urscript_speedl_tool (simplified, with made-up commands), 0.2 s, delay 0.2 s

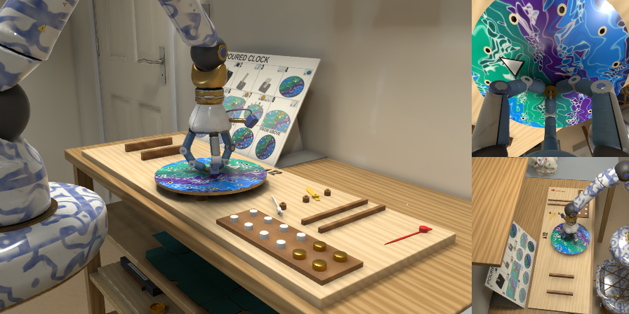R -56 309 959, -1 100 -1, -71 -1 -70, 21, tips 0 -18 132, 17 9 133, -16 10 132. Base. Camera 355, 0 28 96, 100 1 0

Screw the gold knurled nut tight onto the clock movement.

speedl(in_tool([0.000, 0.000, 0.000, 0.00, -0.02, 2.15]), a=5)
rq_move(248)
set_thumb([0.000, 0.011, -0.008])
set_index([-0.025, -0.015, -0.016])
set_middle([0.007, -0.002, -0.015])
set_base([0.000, 0.000, 0.00])
